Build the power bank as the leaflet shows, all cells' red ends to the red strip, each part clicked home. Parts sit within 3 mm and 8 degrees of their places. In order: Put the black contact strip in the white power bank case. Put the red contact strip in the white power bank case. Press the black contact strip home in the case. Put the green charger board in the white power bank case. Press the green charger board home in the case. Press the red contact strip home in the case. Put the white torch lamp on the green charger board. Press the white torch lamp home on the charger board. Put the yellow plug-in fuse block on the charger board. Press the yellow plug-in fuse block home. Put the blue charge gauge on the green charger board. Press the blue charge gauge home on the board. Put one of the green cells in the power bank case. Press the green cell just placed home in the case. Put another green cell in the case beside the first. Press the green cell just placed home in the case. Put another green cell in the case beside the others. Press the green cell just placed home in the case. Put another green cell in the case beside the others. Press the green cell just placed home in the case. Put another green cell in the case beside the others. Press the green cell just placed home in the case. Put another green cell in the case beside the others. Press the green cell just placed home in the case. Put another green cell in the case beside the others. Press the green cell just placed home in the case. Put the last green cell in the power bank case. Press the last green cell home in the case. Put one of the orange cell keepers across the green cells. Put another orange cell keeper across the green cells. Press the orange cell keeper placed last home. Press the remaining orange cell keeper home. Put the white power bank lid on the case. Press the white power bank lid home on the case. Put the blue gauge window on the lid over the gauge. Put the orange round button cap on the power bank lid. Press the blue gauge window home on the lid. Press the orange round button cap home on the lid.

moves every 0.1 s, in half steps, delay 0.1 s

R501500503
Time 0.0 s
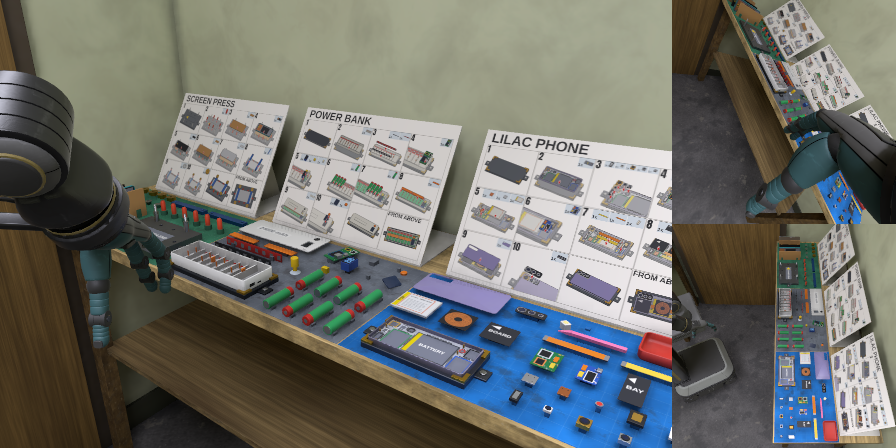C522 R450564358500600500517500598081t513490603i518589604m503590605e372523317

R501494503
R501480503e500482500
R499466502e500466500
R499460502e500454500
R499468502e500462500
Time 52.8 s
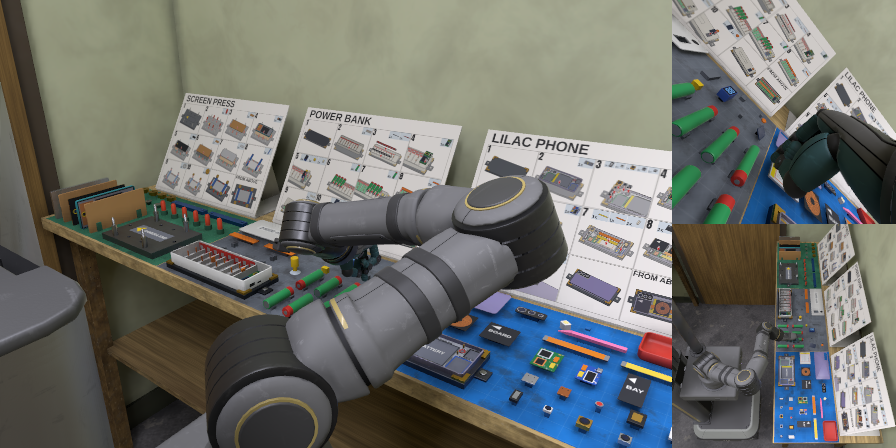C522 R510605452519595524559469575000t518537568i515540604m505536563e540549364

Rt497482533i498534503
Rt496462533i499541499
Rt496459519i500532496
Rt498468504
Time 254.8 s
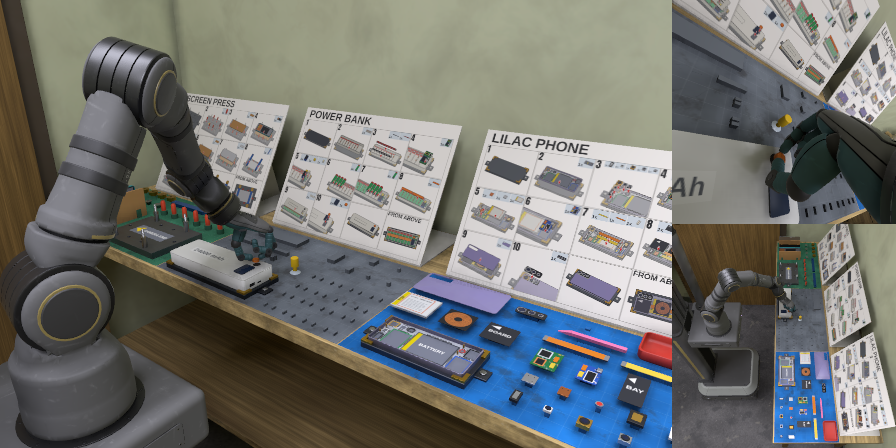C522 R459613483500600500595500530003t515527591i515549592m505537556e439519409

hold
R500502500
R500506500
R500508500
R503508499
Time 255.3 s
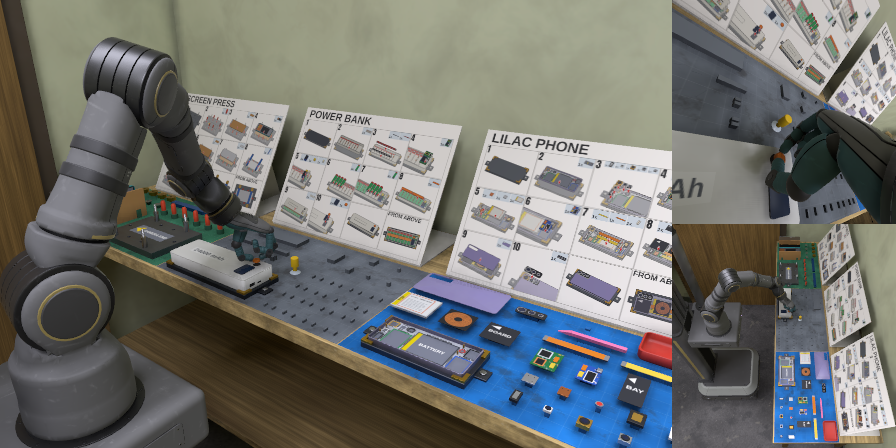C522 R459613483500600500595500530003t515527591i515549592m505537556e439519410

R503506499
hold
hold
Rt500502499i500498499m500500501
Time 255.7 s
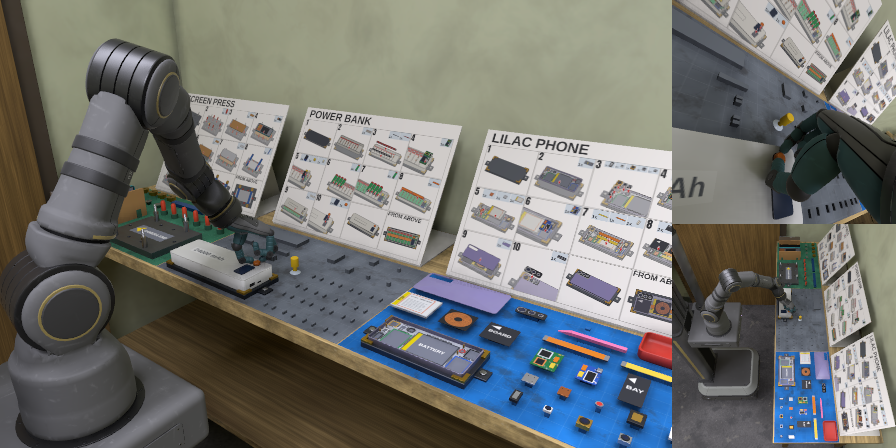C522 R459614483500600500595500530003t515527591i515549592m505537556e440519410

Rt500501500i500499500
Rt500499500i500501500m500500499
Rt500498500i500502500m500500499
Rt500497500i500503500
Rt500497500i500504500m500500501
Rt500497500i499505500m500500503
Rt500499500m500500505
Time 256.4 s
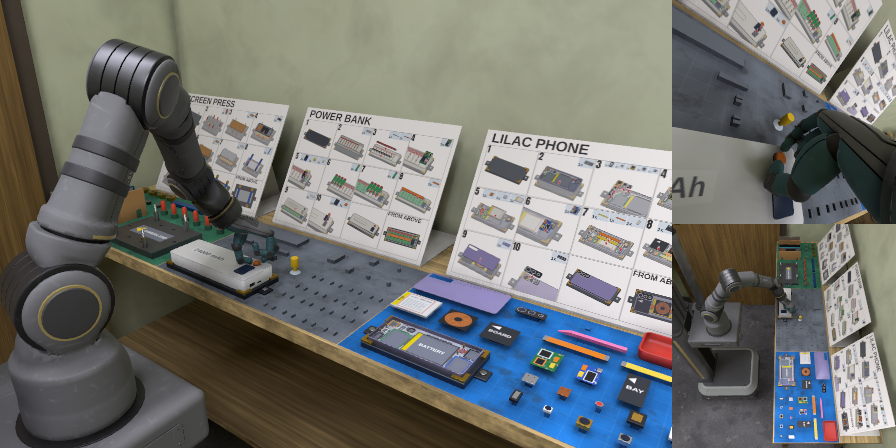C522 R459614483500600500595500530008t515524591i515552592m505537556e440519410

R500498500
R500490500i500501499m500500503
R499482497502502496500m500500502
R493472486504512484500
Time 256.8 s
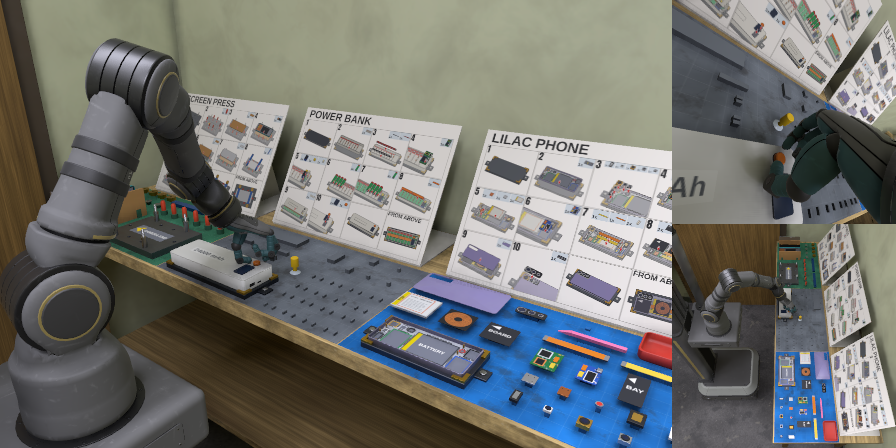C522 R459614483500600500595500530010t515523591i514555592m505536561e440519410

R481466472506524470500
R471466462508536456500
R465468459508542449500
R474478469507532462500
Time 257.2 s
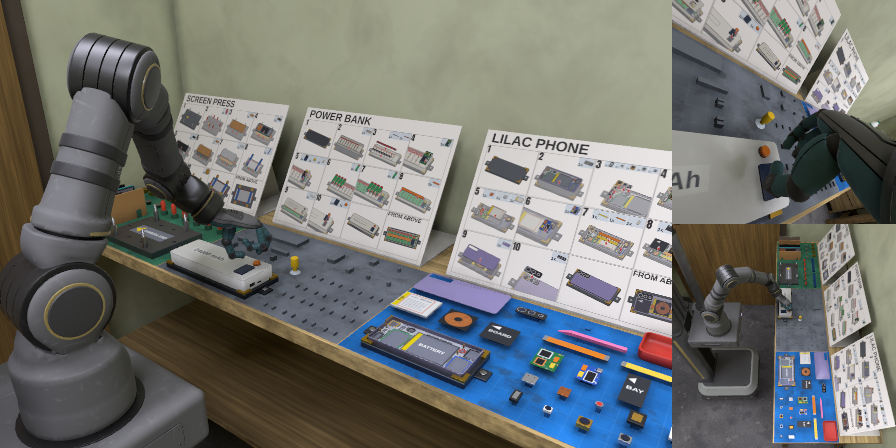C522 R456608478518598502597482516010t515523591i514556591m505536562e435517410

R487488484503518477500
hold
hold
R503498499500500500500
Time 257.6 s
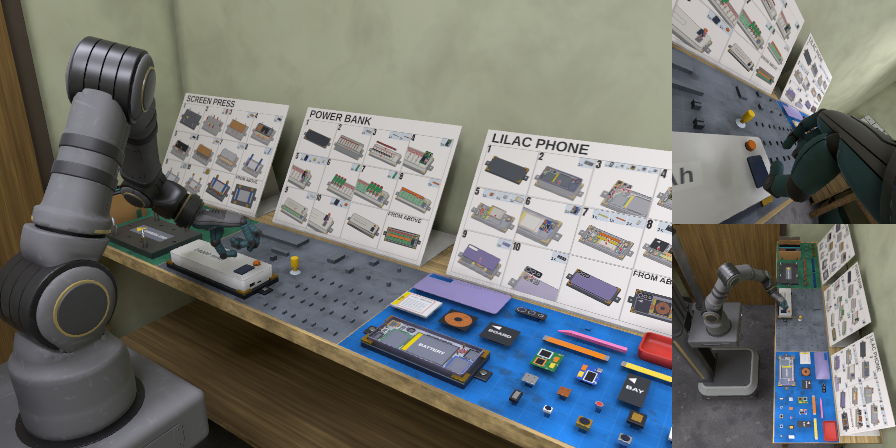C522 R454606476531595501595469504010t515523591i514556591m505536562e432519414

hold
hold
R500500500
Rt503502501i500503502m500500501
Rt521512502i499515508m499499513
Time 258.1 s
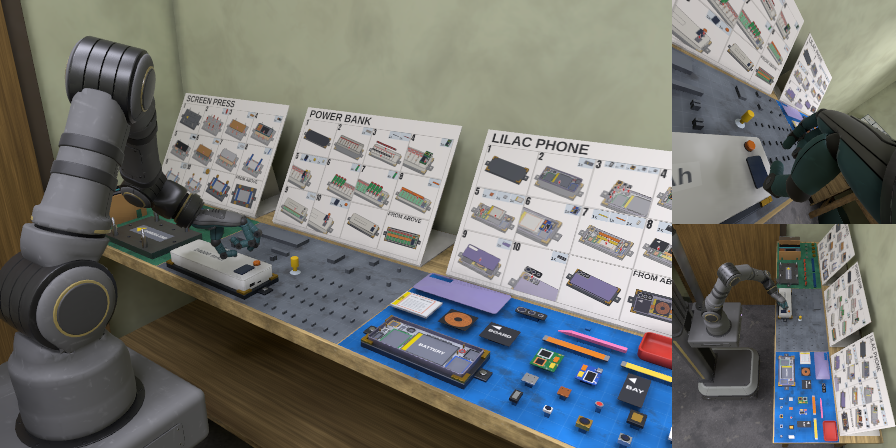C522 R454606475531595502595469504010t515523591i514556591m505536562e432519413

Rt536527495i500543504m498524538
Rt536541484i503552494m498568537
Rt519547473i507542486m499585512
Rt500540473i507521488m500565489
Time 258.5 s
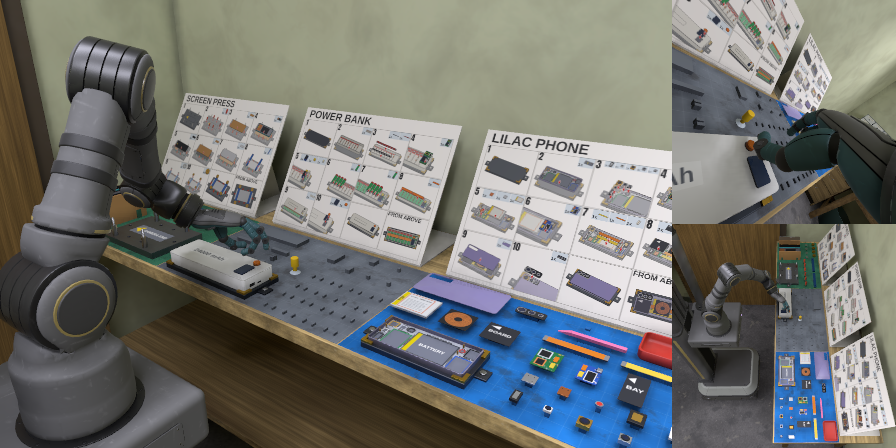C522 R454606476531595502595469504019t550546588i514595598m503559602e432519414

Rt490526483i505508494
Rt492511493i502500501m500507494
Rt496497504i496481514m500482510
Rt494482511i493454522m500444512
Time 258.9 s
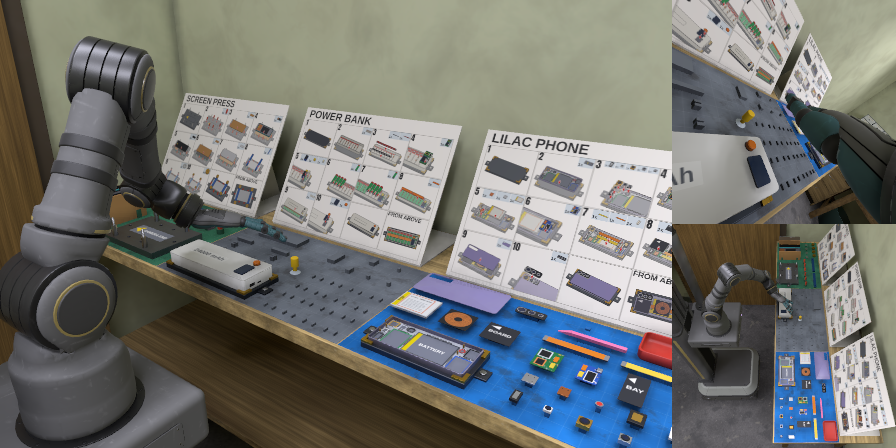C522 R454606476531595502595469504022t550586562i521616586m503624591e432519414

Rt486470511i494436516m501421485
Rt476463503i498442504m502437462
Rt475467495i500466497
Rt484479495i501487497
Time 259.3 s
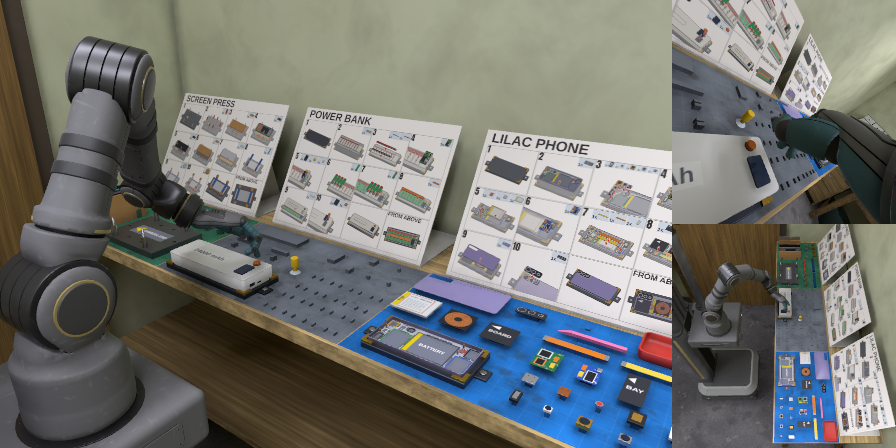C522 R454606476531595502595469504000t536559574i514555608m504544584e432519414

Rt491490496i500496499m500498494
Rt495498496i500501500m500499496
R500504500t498499498i499500500m500500497
R493514501t499500499i500501500
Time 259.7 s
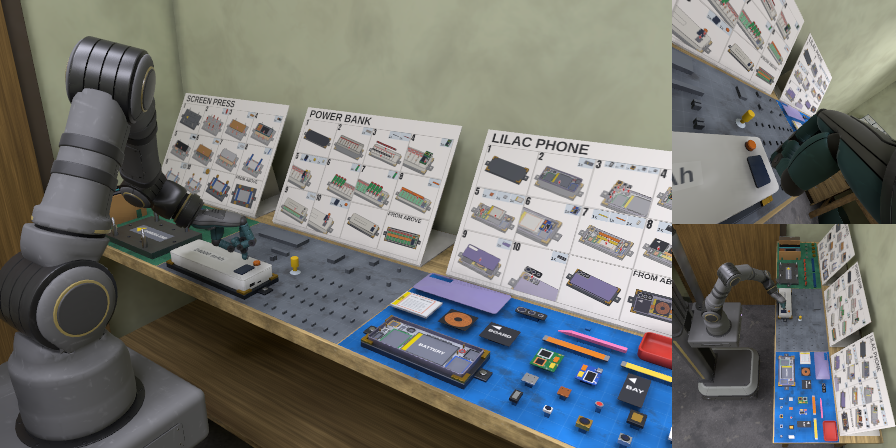C522 R454606476531595502595469504000t519538569i514540605m505536564e432519414

R491520501t499500499i500501500
R491522501e513514516
R496520500e513512514
R500520500i500501501e512512514
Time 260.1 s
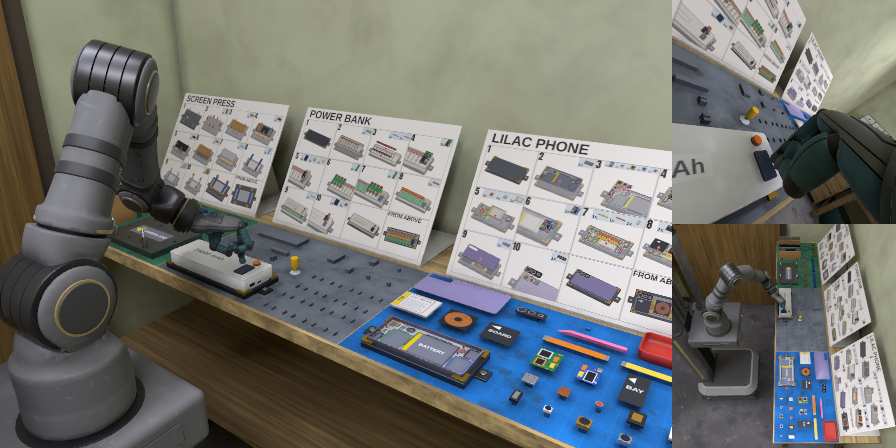C522 R453609476531595502595469504000t518537568i515539604m505537563e433520416

R502518501
R502518501
R500520500
R503526499499500502500i500499500
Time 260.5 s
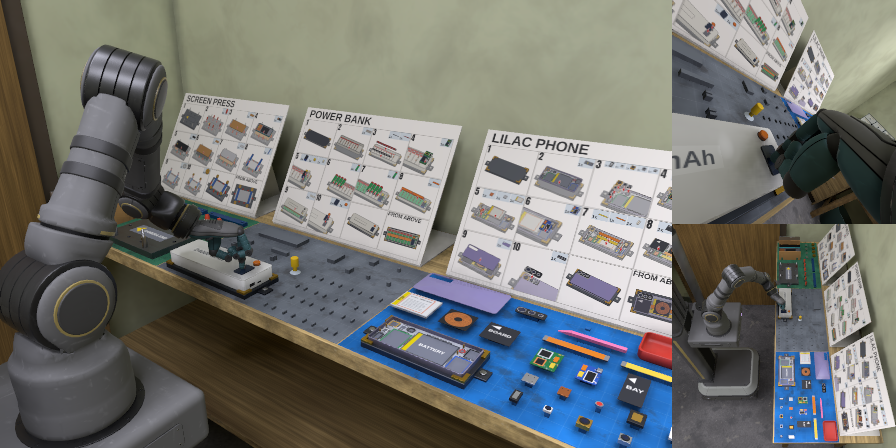C522 R453611476531595502595468504000t518537567i515540604m505537563e434522418

R503528499
R504528500i500499500
hold
Ri499500500
